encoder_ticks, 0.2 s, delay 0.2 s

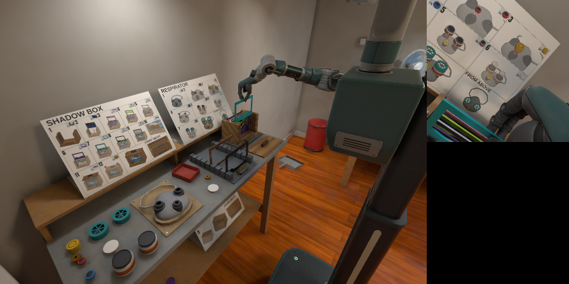R joints 66 59 -55 109 -127 77 -135, 592 -238 1090, 8 -1 -100, 100 -2 8, 0, tips 15 38 123, 23 52 125, 5 52 124, -10 43 56, -22 42 51. Torso joints 754. Base. Camera 24 702 1447, 56 -66 -50, -77 -63 -4
2800,2718,1420,3285,600,2928,509,0,15,38,123,23,52,125,5,52,124,-10,43,56,-22,42,51,754,0,0,2048

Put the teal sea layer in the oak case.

2748,2723,1400,3285,556,2874,529,0,15,49,120,22,47,123,5,46,121,-11,42,56,-21,41,52,754,0,0,2048
